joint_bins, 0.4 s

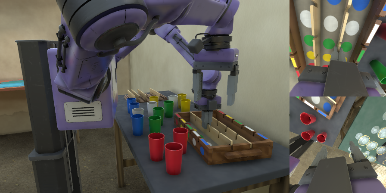R joints 153 63 47 121 -24 -112 36, 398 -263 249, 0 0 -100, 74 -67 0, 75. L joints 134 -12 28 90 -2 -53 -31, 491 10 60, 0 -1 -100, -100 -8 0, 5. Torso joints 690. Base. Camera 183 -761 384, 7 97 -24, 100 -8 -3

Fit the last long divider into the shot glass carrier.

128 128 128 128 128 128 128 203 126 126 127 127 127 130 130 0 128 128 128 128
